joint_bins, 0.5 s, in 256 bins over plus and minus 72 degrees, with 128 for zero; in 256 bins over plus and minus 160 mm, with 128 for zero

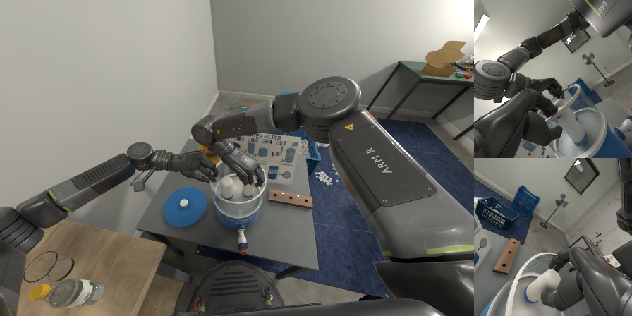R joints 102 -1 -119 74 -62 113 12, 401 -71 237, -12 -17 -98, -53 -82 21, 46, tips 15 16 125, 24 77 126, 6 77 126, -10 40 64, -21 39 59. L joints 56 49 -68 97 143 -53 -85, 407 63 247, -7 -64 -76, 8 76 -65, 13, tips 15 -30 125, 24 -57 126, 6 -61 126, -10 -40 66, -21 -39 59. Torso joints 276. Base. Head -4 46. Camera 100 -3 699, 65 -5 -75, -7 -100 1

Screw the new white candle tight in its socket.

140 131 124 182 73 111 84 120 128 128 128 128 128 128 128 128 128 128 128 129 128 128 128 128 128 128 128 128 128 128 0 128 127 128 129 127 127 128 135 128 128 128 128 128 128 128 129 128 128 128 128 128
